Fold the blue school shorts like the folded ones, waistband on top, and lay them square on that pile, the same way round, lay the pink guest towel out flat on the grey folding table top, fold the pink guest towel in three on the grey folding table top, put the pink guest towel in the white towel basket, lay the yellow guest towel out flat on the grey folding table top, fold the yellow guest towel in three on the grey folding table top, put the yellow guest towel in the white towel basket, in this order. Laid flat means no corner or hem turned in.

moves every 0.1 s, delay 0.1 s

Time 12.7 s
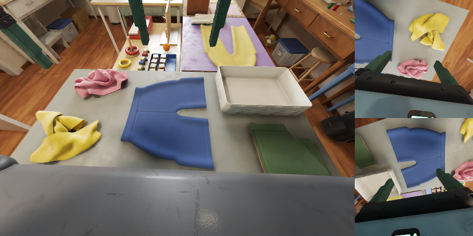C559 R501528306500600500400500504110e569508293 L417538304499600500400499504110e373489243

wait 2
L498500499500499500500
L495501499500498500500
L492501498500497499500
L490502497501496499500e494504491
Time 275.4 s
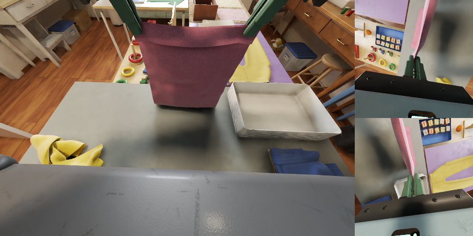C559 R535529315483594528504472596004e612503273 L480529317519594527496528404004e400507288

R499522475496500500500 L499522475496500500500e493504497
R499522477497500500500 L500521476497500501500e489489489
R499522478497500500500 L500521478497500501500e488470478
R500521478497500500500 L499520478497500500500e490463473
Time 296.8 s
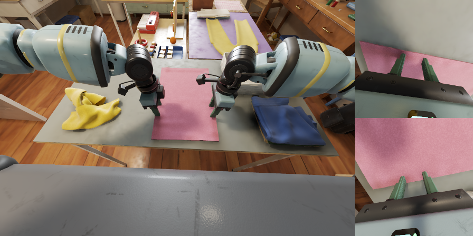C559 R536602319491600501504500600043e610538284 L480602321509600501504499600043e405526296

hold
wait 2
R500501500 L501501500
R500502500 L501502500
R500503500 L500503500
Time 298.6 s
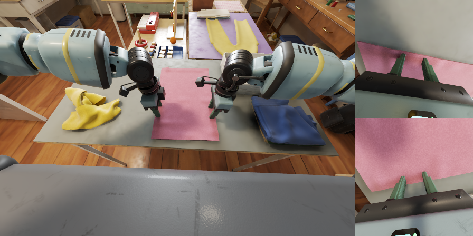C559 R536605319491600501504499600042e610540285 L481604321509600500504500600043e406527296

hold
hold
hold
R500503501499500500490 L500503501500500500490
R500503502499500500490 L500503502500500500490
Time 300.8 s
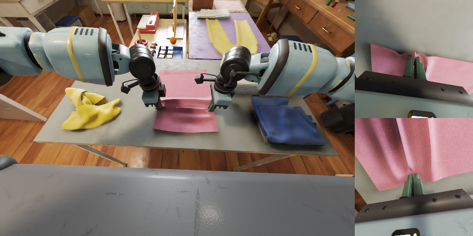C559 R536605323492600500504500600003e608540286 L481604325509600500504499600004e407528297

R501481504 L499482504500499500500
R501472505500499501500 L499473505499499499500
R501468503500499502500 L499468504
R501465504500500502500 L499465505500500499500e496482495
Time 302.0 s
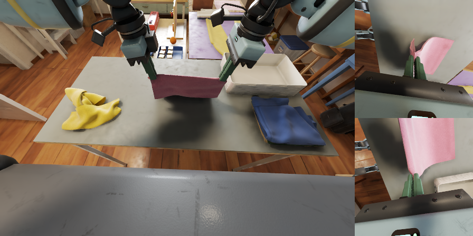C559 R537563326483599501503500600003e609523283 L481563328517599499503500600004e403512292

R500462487 L500462487500500498500e497482491
R500463485500500502500 L499463485500500498500e495484490
R499465483500500502500 L499465483499500498500e496486491
R500468482 L500468482e496487491
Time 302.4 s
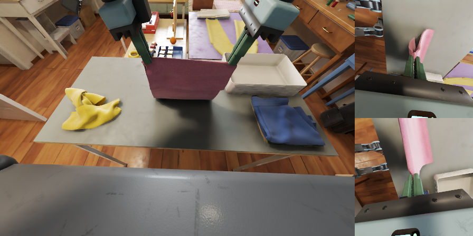C559 R536546320480598501503499600003e610515281 L480546323519598500503500600004e402504288

R500470482500500501500 L500469482500500499500e497486491
R500473482 L499474482500500499500
R499477483499500501500 L499478484500500499500
R499487490499500501500 L499487491500500499500e498499498
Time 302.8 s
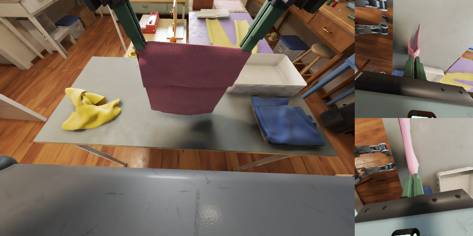C559 R536533313478598502503499600003e611509278 L480533315521598499503500600004e400499284

hold
hold
hold
hold
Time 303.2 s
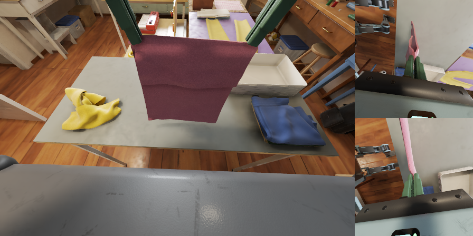C559 R536530310477597501503500600003e611508277 L480530312522597499503500600004e400498283

B495500500
L500500500 B482500500
B466500500
B454500501
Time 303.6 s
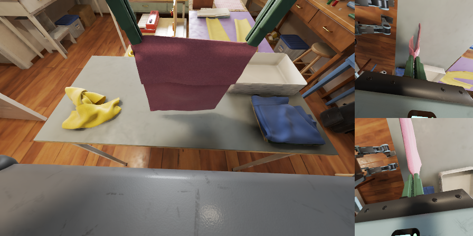C559 R536530310477597500503501600003e611508275 L480530312522597499503501600004e400498282

B451500501
B454500501
B465500500
B481500500
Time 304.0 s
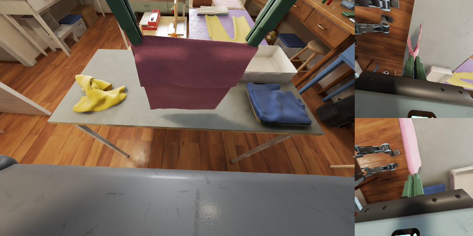C559 R536530310477597501503499600003e611508278 L480530312522597500503500600004e400498284

hold
hold
hold
hold
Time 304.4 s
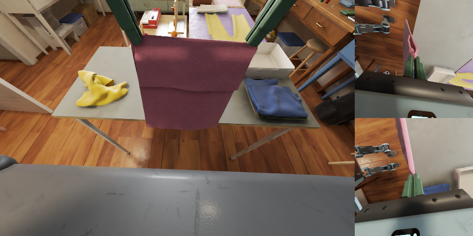C559 R536530310477597501503500600003e611508277 L480530312522597499503500600004e400498283

hold
hold
hold
hold
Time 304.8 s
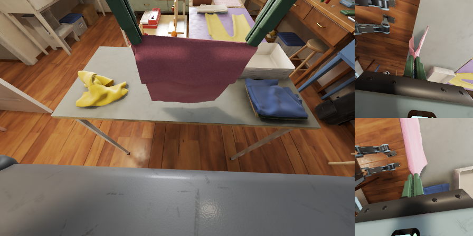C559 R536530310477597501503500600003e611508277 L480530312522597499503500600004e400498284

hold
hold
R500500500 L500500500
hold
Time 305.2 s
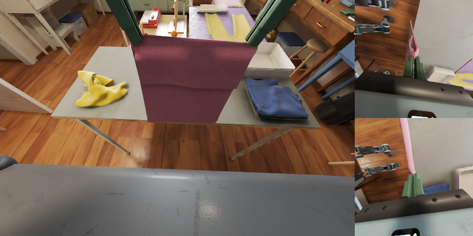C559 R536530310477597501503500600003e611508277 L480530312522597499503500600004e400498283

hold
hold
hold
hold
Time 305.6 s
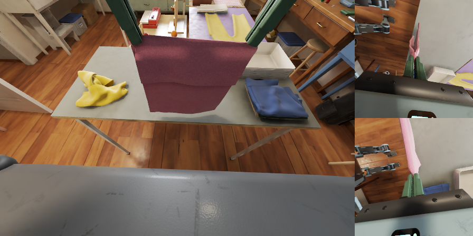C559 R536530310477597501503500600003e611508277 L480530312522597499503500600004e400498283

hold
hold
hold
hold
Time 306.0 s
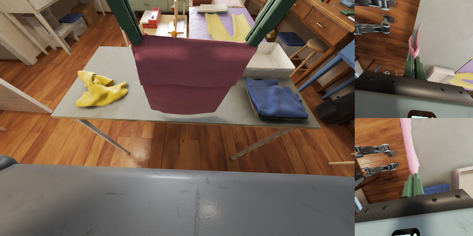C559 R536530310477597501503500600003e611508277 L480530312522597499503500600004e400498283

hold
hold
hold
hold
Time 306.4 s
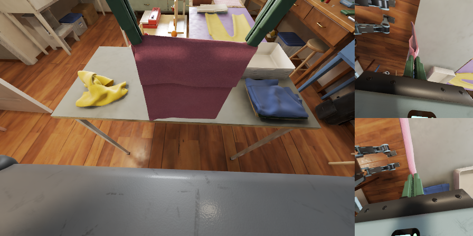C559 R536530310477597501503500600003e611508277 L480530312522597499503500600004e400498283

hold
hold
hold
hold
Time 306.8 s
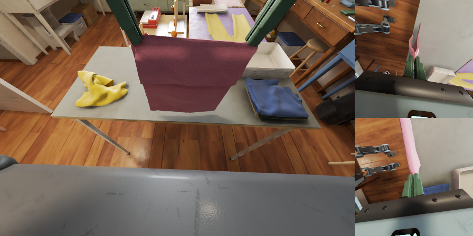C559 R536530310477597501503500600003e611508277 L480530312522597499503500600004e400498283

hold
hold
hold
hold
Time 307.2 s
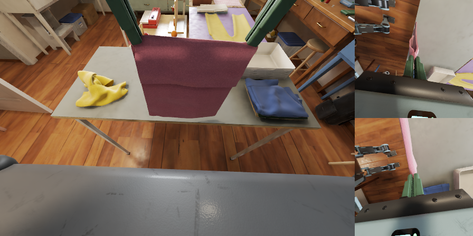C559 R536530310477597501503500600003e611508277 L480530312522597499503500600004e400498283

hold
hold
hold
hold
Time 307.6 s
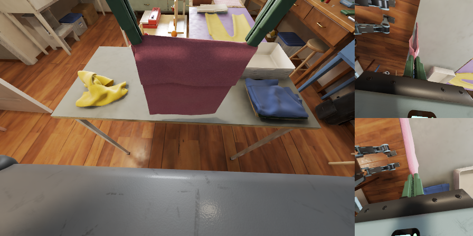C559 R536530310477597501503500600003e611508277 L480530312522597499503500600004e400498283

hold
hold
hold
hold
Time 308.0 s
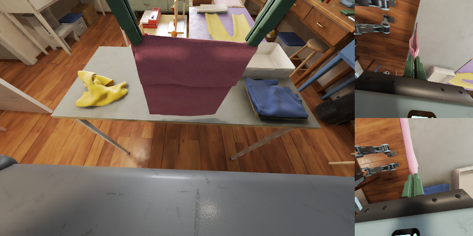C559 R536530310477597501503500600003e611508277 L480530312522597499503500600004e400498283

hold
hold
hold
hold
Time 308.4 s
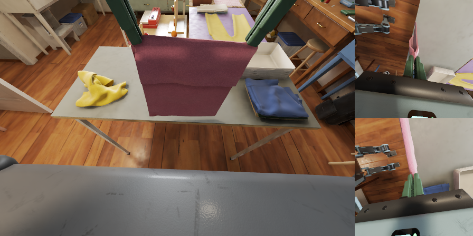C559 R536530310477597501503500600003e611508277 L480530312522597499503500600004e400498283

hold
hold
hold
hold
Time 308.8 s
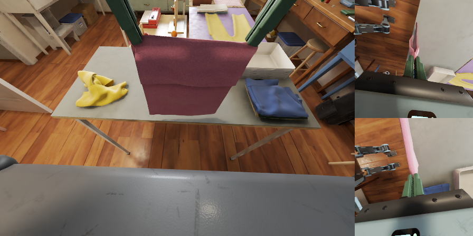C559 R536530310477597501503500600003e611508277 L480530312522597499503500600004e400498283

hold
hold
hold
hold
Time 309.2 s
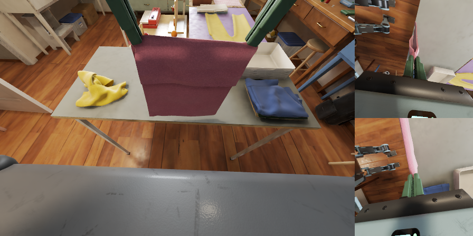C559 R536530310477597501503500600003e611508277 L480530312522597499503500600004e400498283

hold
R500505502 L500506502
R500510505 L500513505
R501513508 L500517508
R501513510499501500500 L501516510499501500500
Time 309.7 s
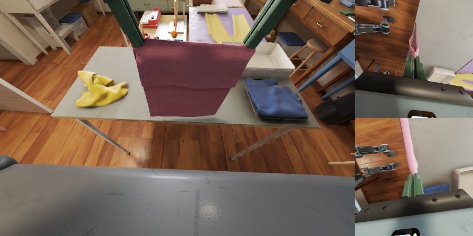C559 R536532311477597501503500600003e611509277 L480533313522597499503500600004e400500284

R501513513498501500500 L501515513498501500500
R501513516497500500500 L500514516497500500500
R501513520496500500500 L500514519496499500500
R501513523496500500500 L501514521496499500500e510506508
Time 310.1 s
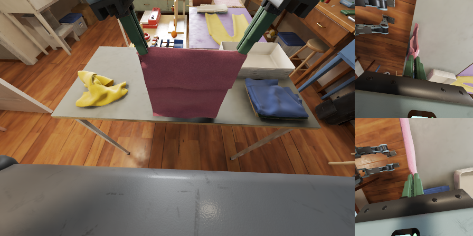C559 R536538317477597498504503600003e610512280 L481539319523597496504503600004e401504287

R501514523496499500500 L501514522497499501500
R501515522497499499500 L500515522498500501500
R501515522 L500516521
R501515522 L500516521499500500500
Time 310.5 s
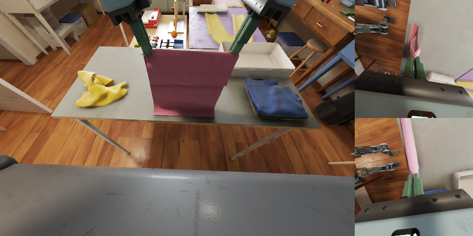C559 R536544326477597492503509600003e605516284 L481545328522597491503508600004e406507291

R501516521 L501516522
R502516521499500500500 L501516522
R502516521 L501515520500499501500
R501515520500500499500 L500515519e512505506
